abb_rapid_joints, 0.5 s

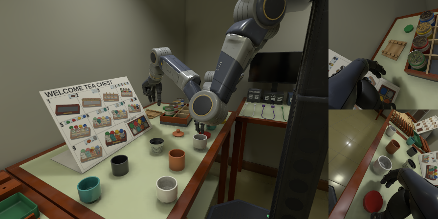R joints 35 34 -110 105 34 -55 -4, 256 87 48, 0 0 -100, 12 99 0, 67, tips 15 6 124, 24 88 125, 6 88 125, -10 40 66, -21 39 59. L joints 44 31 -60 102 35 -79 -8, 492 124 154, 0 0 -100, -83 56 0, 67, tips 15 -6 125, 24 -87 125, 6 -88 126, -10 -41 66, -21 -39 59. Torso joints 676. Base. Camera 41 809 368, 48 -82 -30, -87 -50 -3
T_ROB_R: MoveAbsJ [34.5,34.0,-109.7,104.5,34.1,-54.8,-3.9], vmax, fine, tool0;
T_ROB_R: g_MoveTo 67.0;
T_ROB_R: Set_thumb [15.2,5.8,124.3];
T_ROB_R: Set_index [24.2,88.0,125.2];
T_ROB_R: Set_middle [6.0,87.6,125.2];
T_ROB_R: Set_ring [-9.9,40.1,65.7];
T_ROB_R: Set_little [-21.2,38.8,59.3];
T_ROB_L: MoveAbsJ [43.8,31.2,-59.6,102.5,35.0,-79.4,-7.6], vmax, fine, tool0;
T_ROB_L: g_MoveTo 66.8;
T_ROB_L: Set_thumb [14.8,-5.5,124.5];
T_ROB_L: Set_index [24.2,-87.1,125.5];
T_ROB_L: Set_middle [6.1,-87.6,125.5];
T_ROB_L: Set_ring [-10.0,-40.6,65.8];
T_ROB_L: Set_little [-20.9,-38.6,59.0];
Set_torso [675.8];
Set_base [0.0,0.0,0.0];

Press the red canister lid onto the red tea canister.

T_ROB_R: MoveAbsJ [35.1,33.8,-110.3,104.3,33.9,-54.1,-4.0], vmax, fine, tool0;
T_ROB_R: g_MoveTo 67.3;
T_ROB_R: Set_thumb [15.4,6.1,124.3];
T_ROB_R: Set_index [24.2,88.2,125.2];
T_ROB_R: Set_middle [5.9,87.8,125.2];
T_ROB_R: Set_ring [-9.9,40.3,65.7];
T_ROB_R: Set_little [-20.9,38.8,59.3];
T_ROB_L: MoveAbsJ [43.5,31.3,-59.6,102.5,34.9,-79.4,-7.3], vmax, fine, tool0;
T_ROB_L: g_MoveTo 67.0;
T_ROB_L: Set_thumb [15.2,-5.8,124.5];
T_ROB_L: Set_index [24.2,-87.3,125.5];
T_ROB_L: Set_middle [6.1,-87.8,125.6];
T_ROB_L: Set_ring [-10.1,-40.4,65.2];
T_ROB_L: Set_little [-20.7,-38.5,58.2];
